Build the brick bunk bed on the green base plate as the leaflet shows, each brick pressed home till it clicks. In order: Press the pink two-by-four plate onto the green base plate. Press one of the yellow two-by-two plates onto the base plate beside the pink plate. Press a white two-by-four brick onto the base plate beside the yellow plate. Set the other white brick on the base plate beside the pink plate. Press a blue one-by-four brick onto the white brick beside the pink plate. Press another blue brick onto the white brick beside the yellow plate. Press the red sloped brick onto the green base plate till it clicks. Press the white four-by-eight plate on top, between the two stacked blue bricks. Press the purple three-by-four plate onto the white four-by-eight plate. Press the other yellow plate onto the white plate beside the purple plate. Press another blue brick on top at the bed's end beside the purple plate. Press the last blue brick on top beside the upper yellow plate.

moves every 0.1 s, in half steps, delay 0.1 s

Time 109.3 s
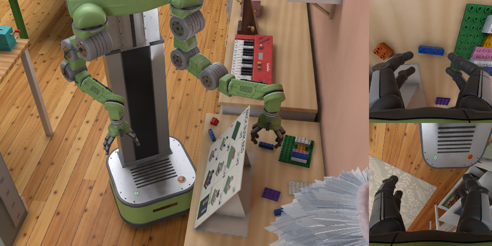C543 R420869607500600500593500536126t518426647i518574647m482574647r482426647e367800663 L579835578500600500598500482058t518537639i518463639m482464639r482538641e526790630

L502498504500434500500t500491491i500510491m500510492r500489490
L500498502500432500500i500511497m500510498r500489496
L500498502500432500500i500510499m500506499r500490498
L500498504500432500500t500498500i500505500m500506500r500494500
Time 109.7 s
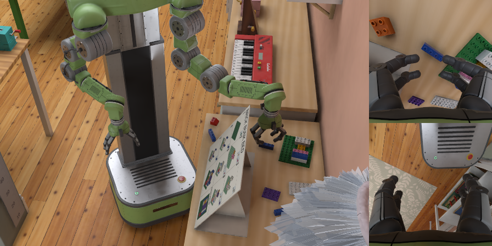C543 R420869607500600500593500536126t518426647i518574647m482574647r482426647e367800663 L580835579500600500592500539036t518528631i518477631m482476631r482524631e526792630

L501500506500432500500t500495500i500504500m500504500r500495500
L502498504500434500500i500500499m500501500r500500499
L502498504500434500500t500496498i500503498m500502498r500497498
L500498504500438500500t500499500i500501500m500501500r500499500
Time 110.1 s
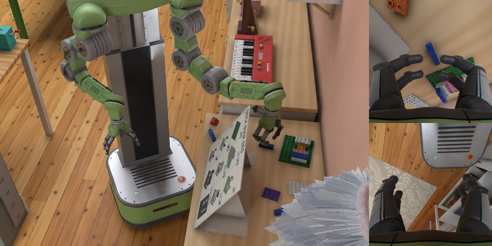C543 R420869607500600500593500536126t518426647i518574647m482574647r482426647e367800663 L580835580500600500566500575029t518524631i518479630m482478631r482522630e527795630

L500500504500446500500m500501500r500499500
L500500502500462500500t500498500i500503500m500504499r500497499
L500500502500476500500t500498500i500500501m500501500r500500501
L500500502t500498499i500502499m500502499r500498499
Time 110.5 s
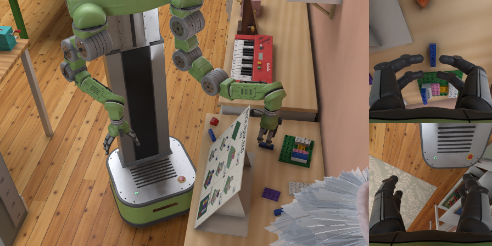C543 R420869607500600500593500536126t518426647i518574647m482574647r482426647e367800663 L580835580500600500539500592025t518522630i518481630m482481630r482519630e527797630

L500500502500498500500t500499501i500499501m500499501r500501501
Lt500499500i500499500
hold
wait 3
L499520506
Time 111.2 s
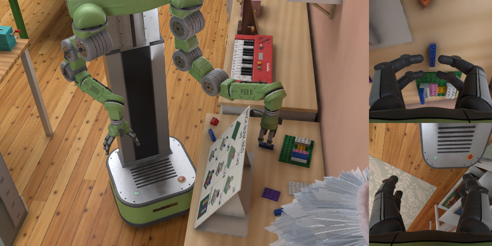C543 R420869607500600500593500536126t518426647i518574647m482574647r482426647e367800663 L580835580500600500539500592025t518521630i518480630m482480631r482520631e527797630

L503540510500498500500
L503542508
L502536502
L500530500
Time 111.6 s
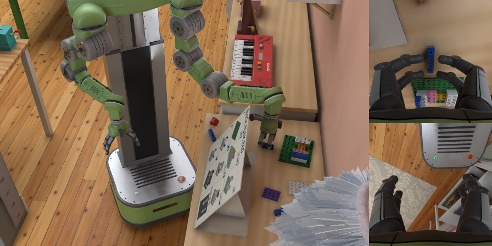C543 R420869607500600500593500536126t518426647i518574647m482574647r482426647e367800663 L581844581500600500538500593025t518521630i518480630m482480631r482520631e526802631

L498520500t500497500i500503500m500503500r500497500
L498512502t500495500i500505500m500505500r500495500
Lm500505500
L500502502t500496500i500505500m500505500r500495500
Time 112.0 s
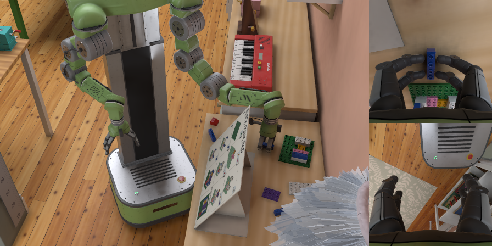C543 R420869607500600500593500536126t518426647i518574647m482574647r482426647e367800663 L581847581500600500538500593017t518517630i518483630m482484631r482516631e526804632

Li500505500m500505500r500495500
Lt500497500i500505500m500505500r500495500
Lt500501500i500501499m500501499r500499499
Lt500498498i500506497m500507496r500493496
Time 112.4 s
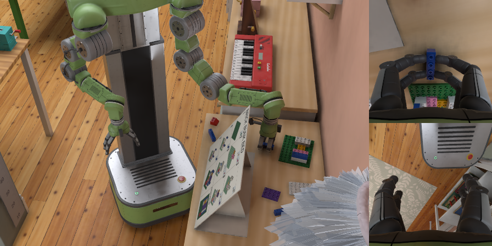C543 R420869607500600500593500536126t518426647i518574647m482574647r482426647e367800663 L581847581500600500538500593013t518515631i518486631m482486632r482514631e526804632

Lt500494495i500511493m500512492r500488492
Lt500491494i500514491m500515490r500484490
Li500513492m500514491r500485491
L498492500t500492496m500514492r500485492
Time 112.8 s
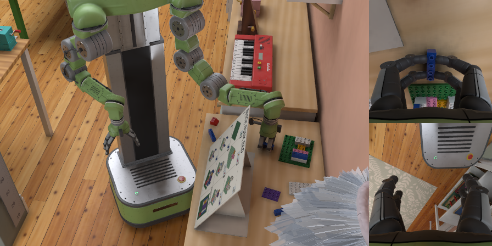C543 R420869607500600500593500536126t518426647i518574647m482574647r482426647e367800663 L581848581500600500538500593011t518514629i518488629m482487630r482514630e526804632

L498482500
L512464503
L534444505
L560444508500498500500
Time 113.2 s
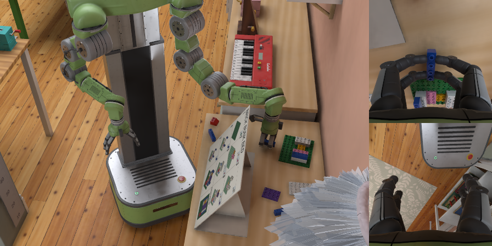C543 R420869607500600500593500536126t518426647i518574647m482574647r482426647e367800663 L584840582500600500538500593011t518514629i518488629m482487630r482514630e529800630

L583464512500496500500
L597480513500494500500
L603486514500494500500
L597488513500494498500
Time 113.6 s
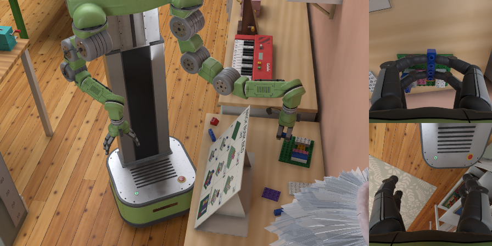C543 R420869607500600500593500536126t518426647i518574647m482574647r482426647e367800663 L605834584499600500534500594011t518514629i518488629m482487630r482514630e544791626

L589492515
L567500510498496498500
L540512506
L516514504
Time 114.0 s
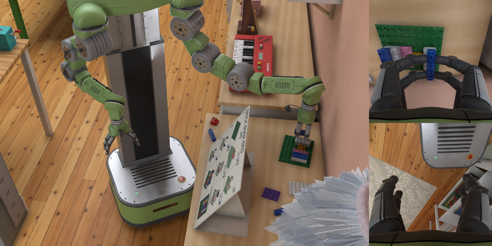C543 R420869607500600500593500536126t518426647i518574647m482574647r482426647e367800663 L620835586499600500532500595011t518514629i518488629m482487630r482514630e554785624

L504506502
hold
L498498500
hold
hold
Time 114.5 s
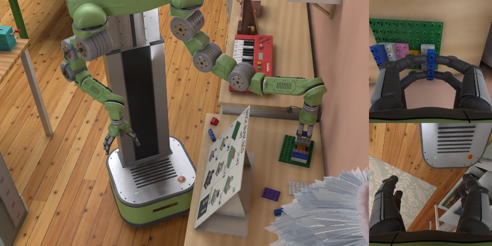C543 R420869607500600500593500536126t518426647i518574647m482574647r482426647e367800663 L621836586500600500531500595011t518514629i518488629m482487630r482514630e555786625

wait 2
L498506502
L498514502
L500514502
L500508502
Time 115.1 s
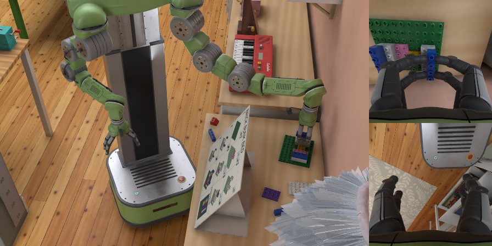C543 R420869607500600500593500536126t518426647i518574647m482574647r482426647e367800663 L620838587500600500531500595011t518514629i518488629m482487630r482514630e554787625

L498504502
L498504500
L498502500
L498500502
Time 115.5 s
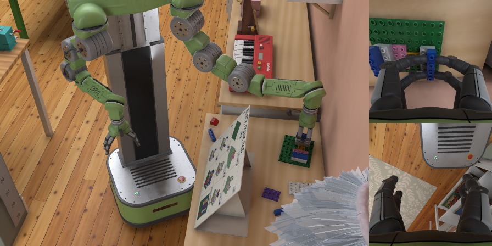C543 R420869607500600500593500536126t518426647i518574647m482574647r482426647e367800663 L621840587500600500532500595011t518514629i518488629m482487630r482514630e554787625

L498502502
hold
hold
L498500502
hold
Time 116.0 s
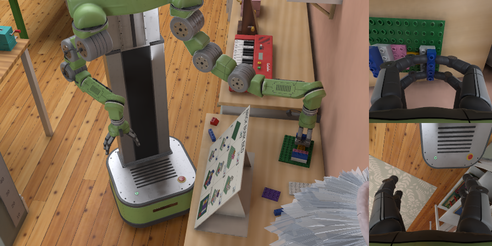C543 R420869607500600500593500536126t518426647i518574647m482574647r482426647e367800663 L621841587500600500531500595011t518514629i518487629m482487630r482514630e554788625

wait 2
L498504500t501488493i500520487m500521486r500478485
L498510500t501483489i500526481m500527480r500472479
L498514502i500526480m500528479r500472478
L498518502
L498520502i500527480
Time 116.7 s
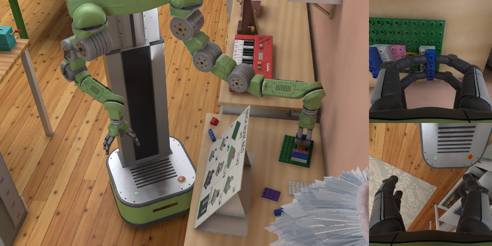C543 R420869607500600500593500536126t518426647i518574647m482574647r482426647e367800663 L621842587501600500532500595011t520514629i518487629m482487629r482514629e554788625

L498522502t498483489
L498524502
L498524502502500502500
hold
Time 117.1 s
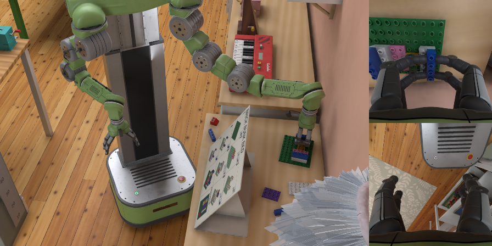C543 R419869607500600500593500536126t518426647i518574647m482574647r482426647e367800663 L621842587501600499531500595011t517514629i518487629m482487629r482514629e554788625

hold
Lt502482488r500471480
hold
hold
L498510502t499490494i500515491m500516491r500483491
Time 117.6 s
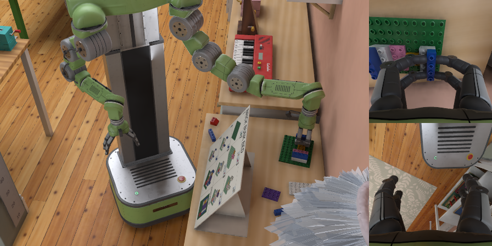C543 R419869607500600500593500536126t518426647i518574647m482574647r482426647e367800663 L621842587501600499531500595011t520514629i518487629m482487629r482514629e554788625

L498500502t498499499i500501500m500501500r500499500
L498498502t498501500i500499500m500499500r500500501
Lt499502500r500501500
Lt500502500i500498500m500498500r500502500
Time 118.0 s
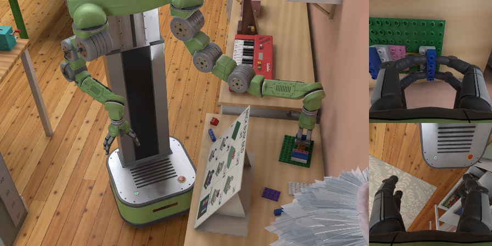C543 R420869607500600500593500536126t518426647i518574647m482574647r482426647e367800663 L621842587500600500531500595013t518515630i518486629m482486630r482515630e554788625

Lt500502500i500499500m500499500
hold
Lt500500499
R498494500 L498492500t500499500
R498484500e500484500 L498482500e500480500
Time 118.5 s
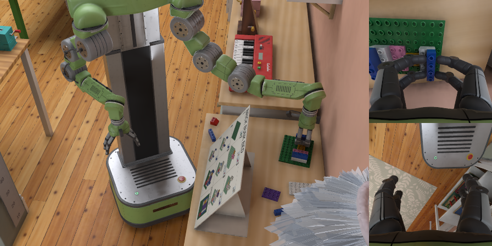C543 R420868607500600500593500536126t518426647i518574647m482574647r482426647e367800663 L621841587500600500532500595016t518517629i518485629m482485630r482517630e554788625

R498474502e498470500 L498470502i500498500m500498500r500501500e500468500
R500464502e498462498 L498460502e500460500
R498456502e500458500 L498454502t500501501i500498501m500497501e500458500
R498448500e500454500 L498446500t501502501i500498501r500501501e500454498
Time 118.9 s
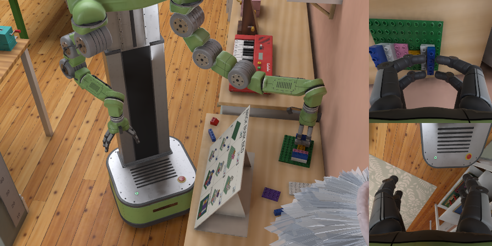C543 R420862607500600500593500536126t518426647i518574647m482574647r482426647e367792663 L621835587500600500532500595017t518516630i518484629m482484630r482517630e554779625

R498446500e500454500 L498444502e500452498
R500454502e500456500 L498452502e500454500
R498456502e500456500 L498454502e500456500
R498456500e500456500 L498454500e500456500
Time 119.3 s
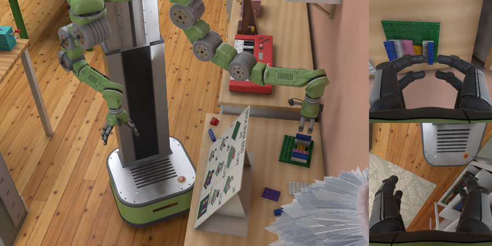C543 R420849607500600500593500536126t518426647i518574647m482574647r482426647e367782663 L620822587500600500532500595020t519518631i518482630m482482631r482518631e554769625

R498456500e500456500 L498454500e500456500
R498458502e500456500 L498456502e500458500
R498458502e500458500 L498456502e500458500
R500458502e500458500 L498456502e500458500
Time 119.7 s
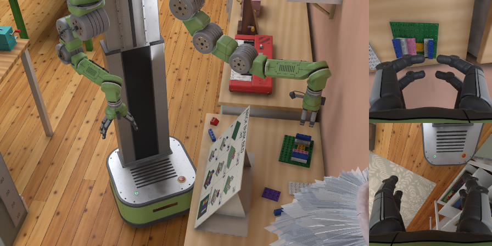C543 R420840607500600500593500536126t518426647i518574647m482574647r482426647e367772663 L621813587500600500532500595020t519518631i518482630m482482631r482518631e554760625

R500460500e500458500 L498456502e500458500
R498458500e500458500 L498454500e500456500
R498456500e500458500 L498454500e500456500
R498458502e500458500 L498456502e500458500
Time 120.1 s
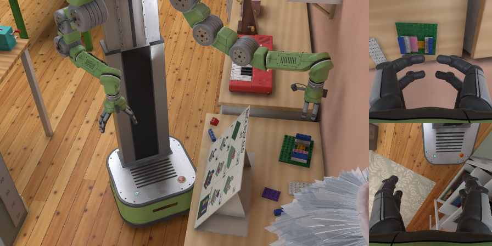C543 R420830607500600500593500536126t518426647i518574647m482574647r482426647e367763663 L621803586500600500532500595020t519518631i518482630m482482631r482518631e554750625

R498460502e500458500 L498458502e500460500
R498460502e500458500 L498458502e500460500
R498462502e500458500 L498460502e500460500
R498470502e500460500 L498468502e500462500
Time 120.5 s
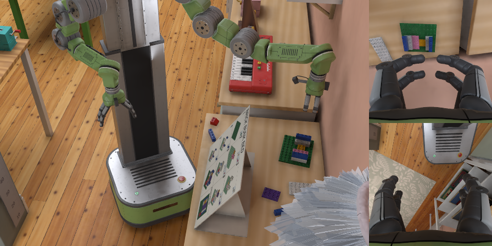C543 R420821607500600500593500536126t518426647i518574647m482574647r482426647e367754663 L621794587500600500532500595020t519518631i518482630m482482631r482518631e554741625

R498480500e500472500 L496478502e500472500
R498490500 L498488500
L498496500
hold
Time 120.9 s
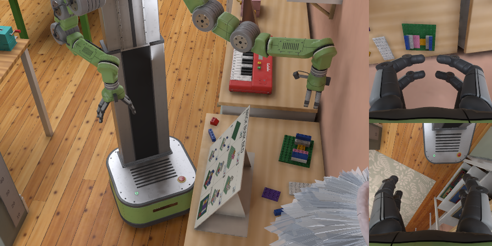C543 R420819607500600500593500536126t518426647i518574647m482574647r482426647e367750663 L621792587500600500532500595020t519518631i518482630m482482631r482518631e554737625

hold
L477504510t500501500i500499500m500499500r500501500
L452514519t500507500i500493500m500493500r500507500
L425526529500502500500t500510500i500489500m500490500r500510500
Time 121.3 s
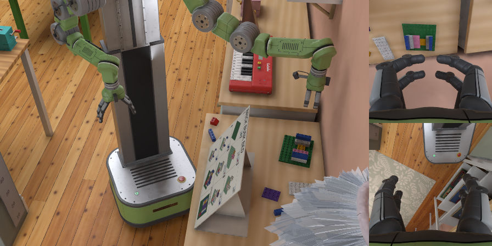C543 R420819607500600500593500536126t518426647i518574647m482574647r482426647e367750663 L616794588500600500532500595023t519520631i518481630m482481631r482519631e550742627

L408532533m500491500r500509500
L400538537500504500500
L398540536
L400542537502504502500
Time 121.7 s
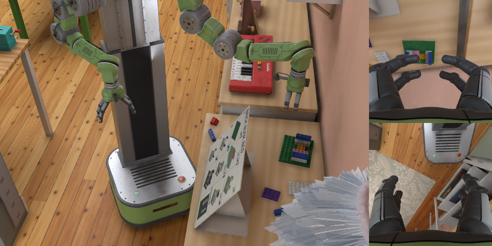C543 R420819607500600500593500536126t518426647i518574647m482574647r482426647e367750663 L598800595501600499534500594040t519528631i518472630m482472631r482528631e531755636

L402542537502506502500
L402542537
L402544537502504502500
L402544537500506502500
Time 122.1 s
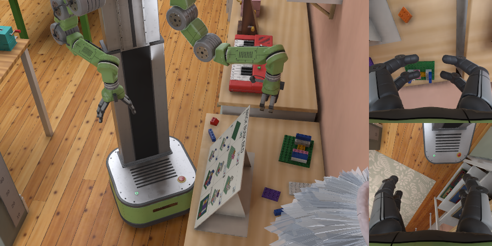C543 R420819607500600500593500536126t518426647i518574647m482574647r482426647e367750663 L577810603501600500536500593041t519528631i518471630m482472631r482528631e512764647

L402544537500504500500
L402544537502504500500
L404546537500504502500
L404548537500504502500
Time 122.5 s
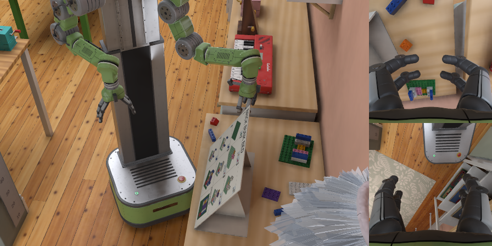C543 R420819607500600500593500536126t518426647i518574647m482574647r482426647e367750663 L555819611501600500540499592041t519528631i518471630m482472631r482528631e493767661

L408548535
L417548532500504500500
L429546527
L452538517
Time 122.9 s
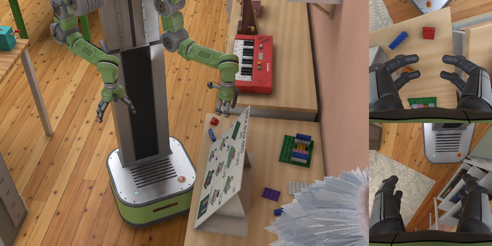C543 R419819607500600500593500536126t518426647i518574647m482574647r482426647e367750663 L534831619501600500543499591041t519528631i518471630m482472631r482528631e481766675

L475528508500500502500
L490516503
hold
hold
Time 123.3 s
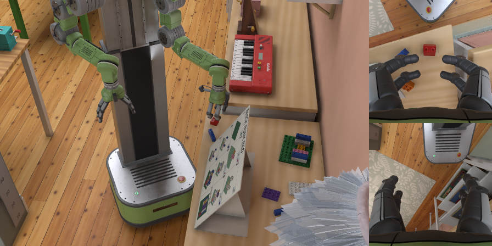C543 R420819607500600500593500536126t518426647i518574647m482574647r482426647e367750663 L530835620500600500542500591041t519528631i518471630m482472631r482528631e480766678

hold
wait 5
L502502498
hold
hold
